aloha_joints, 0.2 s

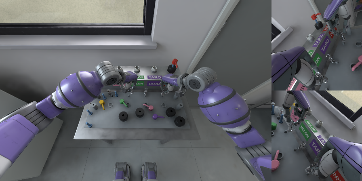R joints 39 38 -21 120 40 -74 6, 472 -163 101, 3 2 -100, 87 50 4, 5, tips 15 31 124, 16 60 125, 7 44 68, -10 40 59. L joints 66 33 -57 112 37 -68 24, 486 22 103, 3 -2 -100, -78 63 -4, 6, tips 15 -30 124, 16 -59 125, 6 -44 67, -10 -41 58. Torso joints 435. Base. Head 0 55. Camera 157 0 546, 57 0 -82, 0 -100 0
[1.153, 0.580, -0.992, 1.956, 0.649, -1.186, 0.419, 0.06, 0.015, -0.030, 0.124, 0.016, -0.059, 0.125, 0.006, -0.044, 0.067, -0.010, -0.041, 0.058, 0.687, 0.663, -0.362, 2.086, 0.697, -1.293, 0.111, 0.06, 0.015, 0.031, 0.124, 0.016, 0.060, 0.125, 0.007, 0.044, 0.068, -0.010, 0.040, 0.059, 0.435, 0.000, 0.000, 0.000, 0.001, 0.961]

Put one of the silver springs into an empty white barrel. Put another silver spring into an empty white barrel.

[1.239, 0.584, -0.937, 1.949, 0.739, -1.268, 0.414, 0.00, 0.016, -0.036, 0.123, 0.016, -0.053, 0.124, 0.006, -0.044, 0.065, -0.010, -0.041, 0.057, 0.843, 0.623, -0.383, 2.038, 0.738, -1.395, 0.120, 0.00, 0.016, 0.043, 0.120, 0.018, 0.048, 0.121, 0.007, 0.044, 0.065, -0.010, 0.041, 0.058, 0.435, 0.000, 0.000, 0.000, -0.001, 0.960]
